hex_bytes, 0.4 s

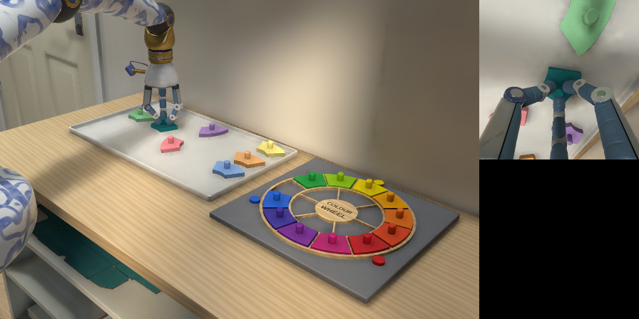R -183 511 1265, 1 100 -1, 79 0 61, 12, tips 0 -14 147, 13 7 146, -12 7 147. Base. Camera 543, 1 44 90, 100 -3 0

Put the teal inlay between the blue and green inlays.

7FB80179D800800800FFF8008587CE7957C67BA8747BC7AF800800800
